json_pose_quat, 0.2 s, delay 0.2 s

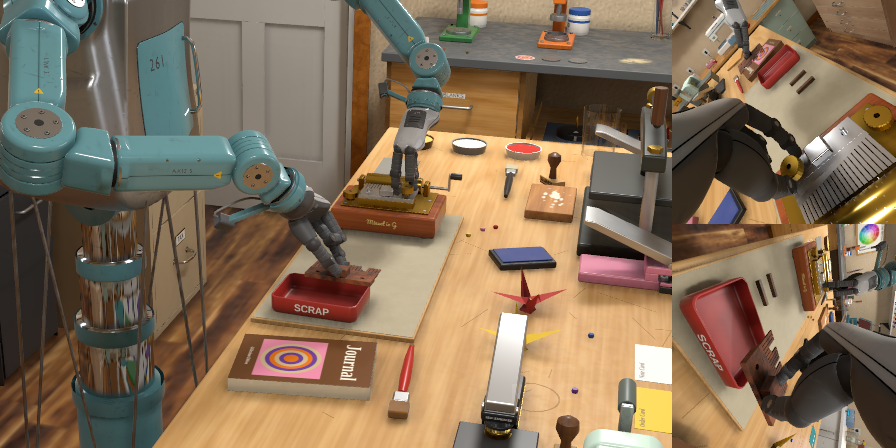R 489 -262 106, 57 -6 -82, 2 100 -6, 8, tips 17 30 124, 16 62 126, 7 45 63. L 512 138 94, 0 -1 -100, 0 100 -1, 5, tips 4 -31 124, 27 -59 125, 7 -44 70. Base. Camera 843 -1717 755, -22 90 -36, 97 25 2
{"right": {"position": [0.489, -0.262, 0.106], "rotation": [0.300, 0.003, 0.953, -0.030], "gripper": 0.008, "thumb": [0.017, 0.030, 0.124], "index": [0.016, 0.062, 0.126], "middle": [0.007, 0.045, 0.063]}, "left": {"position": [0.512, 0.138, 0.094], "rotation": [0.000, -0.001, -1.000, 0.003], "gripper": 0.005, "thumb": [0.004, -0.031, 0.124], "index": [0.027, -0.059, 0.125], "middle": [0.007, -0.044, 0.070]}, "base": [0.000, 0.000, 0.000]}

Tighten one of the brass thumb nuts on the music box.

{"right": {"position": [0.490, -0.262, 0.107], "gripper": 0.000, "thumb": [0.018, 0.044, 0.120], "index": [0.018, 0.046, 0.120]}, "left": {"position": [0.513, 0.137, 0.093], "rotation": [0.000, -0.001, -1.000, 0.004], "gripper": 0.006, "thumb": [-0.001, -0.030, 0.124], "index": [0.031, -0.061, 0.126], "middle": [0.007, -0.044, 0.069]}}
